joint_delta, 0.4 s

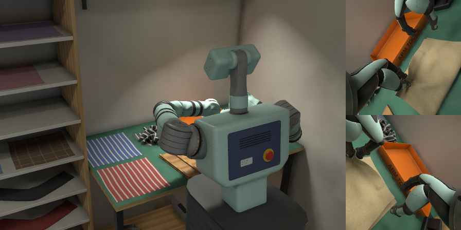R joints 30 47 -7 108 77 -103 44, 522 -312 79, -10 -5 -99, 96 24 -11, 51, tips 12 7 104, 18 71 105, 4 71 105. L joints 97 4 -85 69 83 -83 102, 487 -174 63, -17 4 -99, -96 24 17, 0, tips 12 -33 105, 19 -41 105, 4 -37 105. Torso joints 198. Base. Camera -899 811 1013, 78 -44 -44, -49 -87 2

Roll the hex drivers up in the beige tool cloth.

R500500500500500500500501t500500500i500500500m500500500 L508506494543494482545500t504472486i496520490m501509494
